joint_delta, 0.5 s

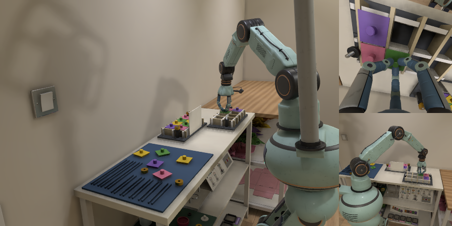R joints 47 48 80 7 46 -125, 396 -447 74, 3 -3 -100, 29 96 -2, 10, tips 0 -13 146, 12 7 146, -11 6 147. Torso joints 286. Base. Camera -110 1157 537, 47 -84 -28, -88 -48 -4

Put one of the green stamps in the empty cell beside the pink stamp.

R500500501500499500518t500491500i508505500m491506500 B500500500
